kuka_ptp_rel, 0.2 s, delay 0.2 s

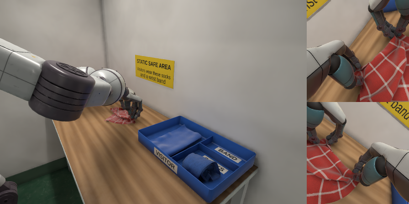R joints 63 35 -81 90 29 -59 64, 737 -93 41, 1 0 -100, 100 7 1, 0, tips 22 49 153, 32 64 154, 7 62 155. L joints 44 19 -38 74 39 -58 -6, 787 73 25, 0 0 -100, -83 55 0, 26, tips 21 -35 153, 30 -81 154, 6 -82 154. Torso joints 570. Base. Camera 294 -886 477, 56 75 -36, 80 -59 1

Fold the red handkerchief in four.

R: PTP_REL {A1 0.03, A2 -0.07, A3 0.00, A4 -0.16, A5 0.07, A6 0.06, A7 -0.08}
L: PTP_REL {A1 0.02, A2 -0.22, A3 -0.06, A4 -0.78, A5 0.07, A6 0.52, A7 -0.38}
L: GRIP(27.2)
